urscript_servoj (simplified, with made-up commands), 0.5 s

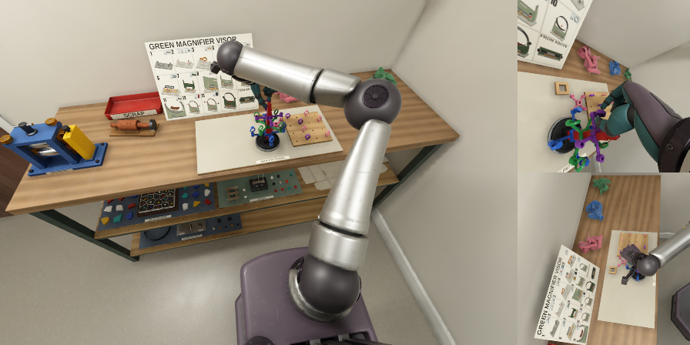R joints 25 56 79 76 -96 97 77, 638 32 177, -11 -25 -96, 81 -59 6, 9, tips 15 30 124, 15 64 125, 7 44 71, -10 40 63, -22 40 56. Torso joints 628. Base. Camera 14 144 643, 57 -8 -82, -13 -99 0
servoj([0.4295, 0.9691, 1.3749, 1.3304, -1.6826, 1.6964, 1.3428])
rq_move(230)
set_thumb([0.015, 0.030, 0.124])
set_index([0.015, 0.064, 0.125])
set_middle([0.007, 0.044, 0.071])
set_ring([-0.010, 0.040, 0.063])
set_little([-0.022, 0.040, 0.056])
set_torso([0.628])
set_base([0.000, 0.000, 0.0000])

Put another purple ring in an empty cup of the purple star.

servoj([0.4224, 0.9514, 1.3818, 1.3054, -1.6708, 1.7092, 1.3185])
rq_move(224)
set_thumb([0.015, 0.028, 0.124])
set_index([0.015, 0.065, 0.125])
set_middle([0.007, 0.044, 0.075])
set_ring([-0.010, 0.041, 0.066])
set_little([-0.021, 0.039, 0.060])
